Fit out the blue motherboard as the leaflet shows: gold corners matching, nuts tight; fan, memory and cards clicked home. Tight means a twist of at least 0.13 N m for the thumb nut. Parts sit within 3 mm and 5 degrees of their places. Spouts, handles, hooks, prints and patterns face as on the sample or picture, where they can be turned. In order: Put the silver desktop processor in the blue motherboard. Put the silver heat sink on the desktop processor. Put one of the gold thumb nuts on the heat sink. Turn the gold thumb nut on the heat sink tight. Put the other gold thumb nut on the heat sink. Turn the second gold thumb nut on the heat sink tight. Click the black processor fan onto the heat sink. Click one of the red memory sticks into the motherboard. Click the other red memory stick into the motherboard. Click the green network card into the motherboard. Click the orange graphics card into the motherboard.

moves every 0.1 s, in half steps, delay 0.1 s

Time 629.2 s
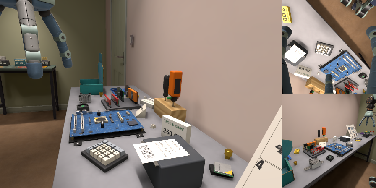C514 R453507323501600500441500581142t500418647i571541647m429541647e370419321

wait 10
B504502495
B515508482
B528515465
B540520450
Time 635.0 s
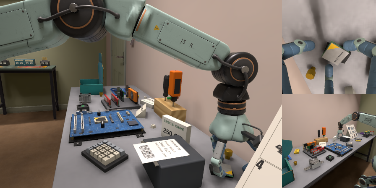C514 R560570343512599495408513536058t500463639i532519638m468519638e469484347

hold
hold
hold
R500500500499500498500t500504496i495497494m504497494
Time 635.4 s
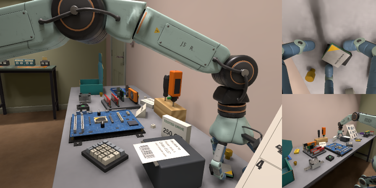C514 R560571343512599495408513536058t500463639i532519638m468519638e470485347

R500502500t500505494
Rm504498496
Ri496498499m504498499
R498500501t500501499i496497500m504498500
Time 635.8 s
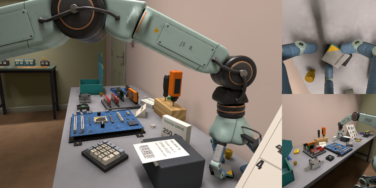C514 R560571343513599495408514536047t500468633i527516633m472516633e469484347

Ri499500500m500501500
R498500501t500503500i500501499m499501500
R498500501t500503500i500501499
Rt500503500
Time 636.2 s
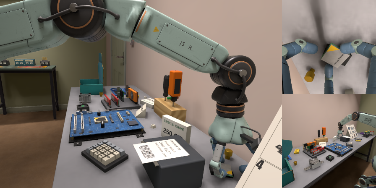C514 R560571343513599495408514536046t500470633i527515633m472516633e469484347

Rt500503500
Rt500506500
hold
Rt500504500
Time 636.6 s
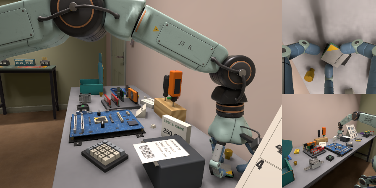C514 R560571343513599495408514536043t500475632i527515633m472516633e469483347

Rt500503500
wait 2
Rt500501500
Rt500501500
hold
Rt500496500i499500500m501500500
Rt500498499i496498498m504498498
Rt500502498i492496497m508496497
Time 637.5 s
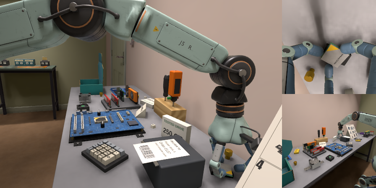C514 R560571343513599495408514536040t500480632i527515633m472516633e469483347

Rt500506497i489494495m511494495
hold
hold
hold
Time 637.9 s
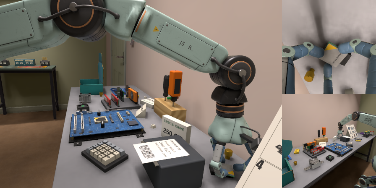C514 R560571343513599495408514536034t500482630i526511632m473512633e469483347

hold
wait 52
R500486500
R499470503500502500500
R492450511503512501500
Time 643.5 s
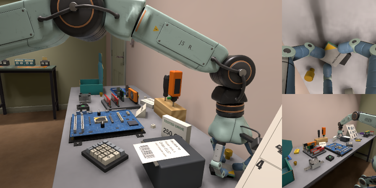C514 R560570343513599495408514536033t500483629i526511632m473512633e469483348

R485438523503524501500
R472432543504536503500
R461434561505546502500
R453442572505550502500
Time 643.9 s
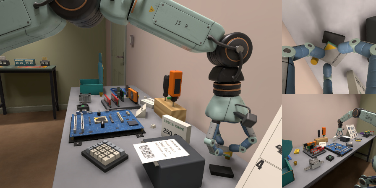C514 R556558348511599495415512551033t500483629i526511632m473512633e465474350

R447452575504552505500
R440462574504556505500
R434468575504558505500
R427478569504560503500
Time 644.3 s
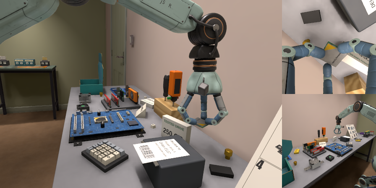C514 R545547364508600495442508581033t500483629i526511632m473512633e457460357

R422488563504560503500
R417496558504560505500
R411500555503562505500
R407508548502564504500
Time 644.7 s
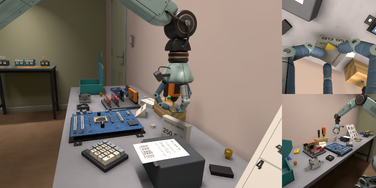C514 R528544378504600496482505598033t500483629i526511632m473512633e447449363

R408514543500564504500
R407516541500562504500
R407516541500562504500
R406516539500562504500
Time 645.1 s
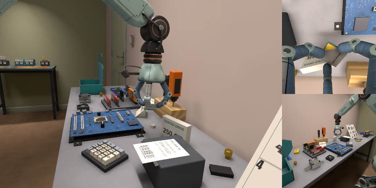C514 R510546387500600496523504597033t500483629i526511632m473512633e437441366

R408518539500560504500
R404520540498558505500
R407518541497556504500
R407520541497554504500
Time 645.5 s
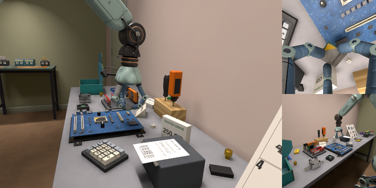C514 R487551397495600496567506574033t500483629i526511632m473512633e429435368

R409522538497550504500
R416526537497546504500
R428530531497540504500
R456534519497526504500
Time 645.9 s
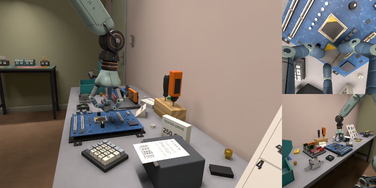C514 R467556406492600496590509543033t500483629i526511632m473512633e423433371

R481534507499512503500
R495524503
hold
hold
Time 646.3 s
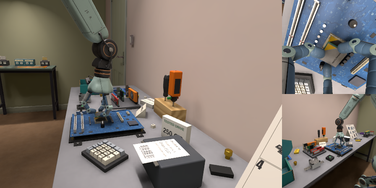C514 R461562408490599496594511531033t500483629i526511632m473512633e425434374

hold
hold
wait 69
R499512503501502502500
R498522505
